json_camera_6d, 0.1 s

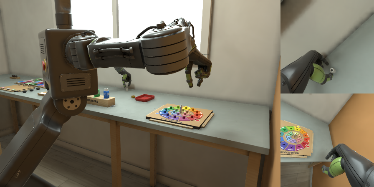R 211 -38 803, 1 97 23, 87 -13 49, 13, tips 15 27 124, 15 67 125, 7 44 74, -10 40 66, -22 39 60. L -106 -65 1661, 1 97 23, -63 18 -75, 17, tips 15 -24 124, 15 -70 126, 6 -43 74, -10 -40 66, -22 -39 60. Base. Camera 372, 0 -97 -23
{"right": {"position": [0.211, -0.038, 0.803], "rotation": [-0.502, -0.197, 0.842, 0.865, -0.128, 0.485], "gripper": 0.013, "thumb": [0.015, 0.027, 0.124], "index": [0.015, 0.067, 0.125], "middle": [0.007, 0.044, 0.074], "ring": [-0.010, 0.040, 0.066], "little": [-0.022, 0.039, 0.060]}, "left": {"position": [-0.106, -0.065, 1.661], "rotation": [0.774, 0.140, -0.618, -0.634, 0.179, -0.753], "gripper": 0.017, "thumb": [0.015, -0.024, 0.124], "index": [0.015, -0.070, 0.126], "middle": [0.006, -0.043, 0.074], "ring": [-0.010, -0.040, 0.066], "little": [-0.022, -0.039, 0.060]}, "base": [0.000, 0.000, 0.000]}

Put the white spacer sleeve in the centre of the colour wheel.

{"right": {"position": [0.211, -0.038, 0.803], "rotation": [-0.501, -0.199, 0.842, 0.865, -0.127, 0.485], "gripper": 0.013, "thumb": [0.015, 0.027, 0.124], "index": [0.015, 0.066, 0.125], "middle": [0.007, 0.044, 0.074], "ring": [-0.010, 0.040, 0.066], "little": [-0.021, 0.038, 0.059]}, "left": {"position": [-0.107, -0.063, 1.662], "rotation": [0.774, 0.140, -0.618, -0.634, 0.179, -0.753], "gripper": 0.017, "thumb": [0.015, -0.025, 0.124], "index": [0.015, -0.069, 0.126], "middle": [0.006, -0.044, 0.074], "ring": [-0.010, -0.040, 0.066], "little": [-0.021, -0.039, 0.060]}, "base": [0.000, 0.000, 0.000]}
